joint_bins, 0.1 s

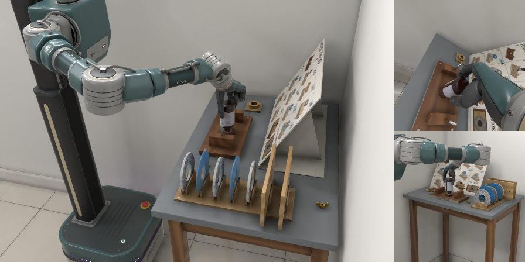R joints 84 34 -93 89 102 -51 -29, 556 15 890, 0 -1 -100, 21 98 -1, 52, tips 15 13 125, 24 81 125, 6 81 125, -10 40 66, -21 39 59. Torso joints 653. Base. Camera 842 -1023 1540, -29 77 -56, 95 32 -5

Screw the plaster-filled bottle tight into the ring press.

126 117 134 108 141 102 84 140 128 128 128 128 128 128 128 128 128 128 128 128 128 128 128 128 128 128 128
